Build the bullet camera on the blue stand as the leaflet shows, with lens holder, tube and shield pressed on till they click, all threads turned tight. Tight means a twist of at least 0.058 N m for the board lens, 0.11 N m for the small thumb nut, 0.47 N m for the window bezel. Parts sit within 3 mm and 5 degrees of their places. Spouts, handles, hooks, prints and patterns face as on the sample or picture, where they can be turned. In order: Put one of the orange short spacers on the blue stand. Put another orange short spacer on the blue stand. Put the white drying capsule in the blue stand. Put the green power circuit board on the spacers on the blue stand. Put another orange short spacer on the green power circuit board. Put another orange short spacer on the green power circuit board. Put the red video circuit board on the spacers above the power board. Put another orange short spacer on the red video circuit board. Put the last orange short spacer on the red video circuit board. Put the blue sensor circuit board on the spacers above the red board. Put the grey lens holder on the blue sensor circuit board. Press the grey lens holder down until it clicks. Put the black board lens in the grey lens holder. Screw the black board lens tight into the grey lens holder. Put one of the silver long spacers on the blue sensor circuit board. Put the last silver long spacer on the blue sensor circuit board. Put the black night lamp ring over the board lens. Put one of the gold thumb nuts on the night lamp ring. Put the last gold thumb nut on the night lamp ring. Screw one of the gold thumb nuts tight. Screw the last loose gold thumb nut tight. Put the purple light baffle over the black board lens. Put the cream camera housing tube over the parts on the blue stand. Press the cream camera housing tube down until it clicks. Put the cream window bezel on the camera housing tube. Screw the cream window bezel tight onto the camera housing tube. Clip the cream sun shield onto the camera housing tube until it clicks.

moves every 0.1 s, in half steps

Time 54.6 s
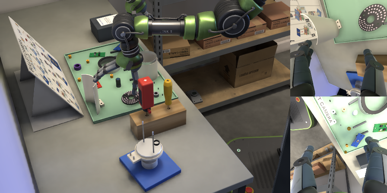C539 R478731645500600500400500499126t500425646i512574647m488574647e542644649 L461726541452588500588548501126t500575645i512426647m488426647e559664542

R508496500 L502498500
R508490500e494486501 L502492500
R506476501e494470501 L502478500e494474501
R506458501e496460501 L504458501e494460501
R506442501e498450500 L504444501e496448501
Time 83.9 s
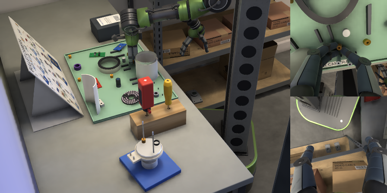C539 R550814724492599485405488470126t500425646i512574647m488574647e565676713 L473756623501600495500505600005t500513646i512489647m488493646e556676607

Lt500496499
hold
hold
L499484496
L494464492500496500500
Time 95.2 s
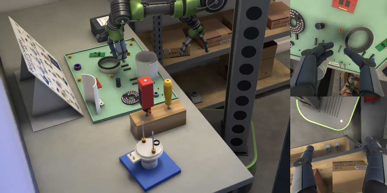C539 R550814724493599485405488470126t500425646i512574647m488574647e565676713 L459739606502600496445505584025t500522645i512479647m488479647e552676608

L524552625504522501500
L519544603501516502500
L515536577502512500500
L509522547
hold
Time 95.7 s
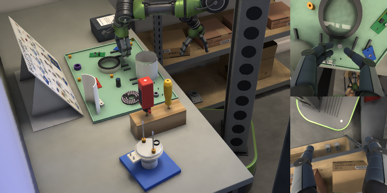C539 R550814724493599485405488470126t500425646i512574647m488574647e565676713 L462748626502600496456504590025t500522645i512479647m488479647e554676606

hold
hold
hold
hold
hold
L500500498
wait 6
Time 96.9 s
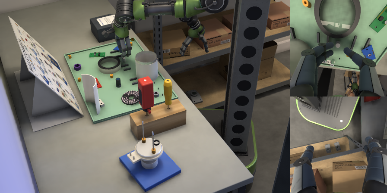C539 R550814724493599485405488470126t500425646i512574647m488574647e565676713 L462748627502600497456504590025t500522645i512479647m488479647e554676606

L500514498
L500526498
L499532498
L500530500
L500526500
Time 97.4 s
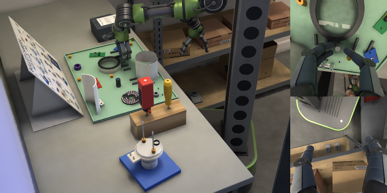C539 R550814724493599485405488470126t500425646i512574647m488574647e565676713 L462753627502600497456504590025t500522645i512479647m488479647e552676607

L500522500
L500514500
hold
hold
hold
Lt500496500i500505500m500505500
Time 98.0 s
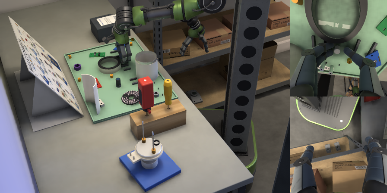C539 R550814724493599485405488470126t500425646i512574647m488574647e565676713 L462756627502600497456504590025t500522645i512480647m488479647e552676607

Lt500495500m500506500
Li500505500
Lt500495500i500506500m500506500
Lt500495500i500506500m500506500
Lt500495500i500506500m500506500
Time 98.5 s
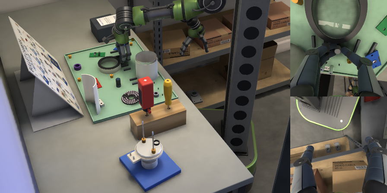C539 R550814724493599485405488470126t500425646i512574647m488574647e565676713 L462756627502600497456504590009t500514645i512488647m488488647e552676607

Lt500495500i500506500m500506500
Lt500501500i500506500m500501500
Lt500498499i500502499m500503499
hold
hold
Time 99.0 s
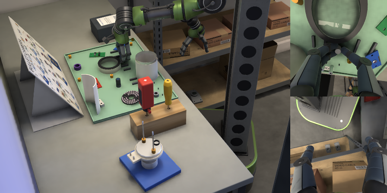C539 R550814724493599485405488470126t500425646i512574647m488574647e565676713 L462756627502600497456504590006t500514646i512490647m488490647e552676607

Lm500502499
hold
hold
L502482499500498502500
L502460492500494502500
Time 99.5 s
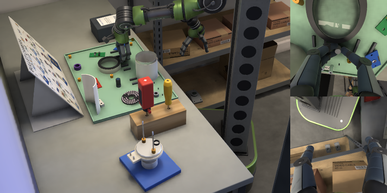C539 R550814724493599485405488470126t500425646i512574647m488574647e565676713 L462754627501600497455504589006t500513646i512490647m488490647e552676607

L500436473500484500500
L498422448500476500500
L496414421500470500500
L492414402500468500500
L490416387500466500500
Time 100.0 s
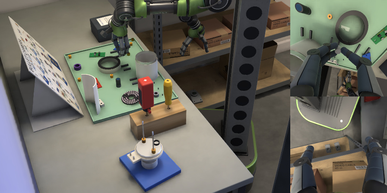C539 R550814724492599485405488470126t500425646i512574647m488574647e565676713 L460739614501600498441503580006t500513646i512490647m488490647e556676608

L489420380500466500500
L488424376498468500500
L488428374498468500500
L489430372498468500500
L491432371498468500500
